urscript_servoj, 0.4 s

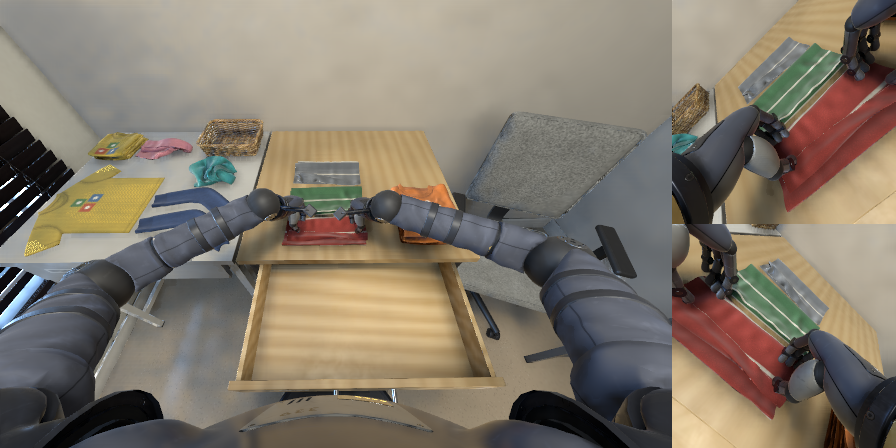R joints 57 31 -78 97 33 -62 59, 569 -62 829, -2 7 -100, 97 23 0, 25, tips 16 29 123, 21 69 125, 4 71 125, -13 71 122, -28 73 109. L joints 49 36 -66 98 33 -63 50, 577 115 830, -1 -7 -100, -98 19 0, 31, tips 16 -25 124, 21 -71 125, 4 -71 125, -12 -70 122, -28 -72 109. Torso joints 703. Base. Head 0 52. Camera 126 0 1407, 61 0 -79, 0 -100 0
servoj([1.0011, 0.5495, -1.3688, 1.6868, 0.5782, -1.0805, 1.0372]) # right
rq_move(188) # right
set_thumb([0.016, 0.029, 0.123]) # right
set_index([0.021, 0.069, 0.125]) # right
set_middle([0.004, 0.071, 0.125]) # right
set_ring([-0.013, 0.071, 0.122]) # right
set_little([-0.028, 0.073, 0.109]) # right
servoj([0.8528, 0.6303, -1.1530, 1.7065, 0.5752, -1.0945, 0.8761]) # left
rq_move(173) # left
set_thumb([0.016, -0.025, 0.124]) # left
set_index([0.021, -0.071, 0.125]) # left
set_middle([0.004, -0.071, 0.125]) # left
set_ring([-0.012, -0.070, 0.122]) # left
set_little([-0.028, -0.072, 0.109]) # left
set_torso([0.703])
set_base([0.000, 0.000, 0.0000])
set_head([0.0009, 0.9085])

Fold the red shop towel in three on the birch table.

servoj([0.9915, 0.5468, -1.3717, 1.6757, 0.5674, -1.0682, 1.0382]) # right
rq_move(172) # right
set_thumb([0.014, 0.024, 0.124]) # right
set_index([0.021, 0.070, 0.125]) # right
set_middle([0.004, 0.070, 0.125]) # right
set_little([-0.028, 0.072, 0.109]) # right
servoj([0.8569, 0.6316, -1.1758, 1.6955, 0.5674, -1.0723, 0.8901]) # left
rq_move(190) # left
set_thumb([0.015, -0.032, 0.123]) # left
set_index([0.021, -0.067, 0.125]) # left
set_middle([0.004, -0.070, 0.125]) # left
set_ring([-0.012, -0.066, 0.122]) # left
set_little([-0.028, -0.068, 0.109]) # left
set_base([0.000, 0.000, -0.0001])
set_head([-0.0009, 0.9080])
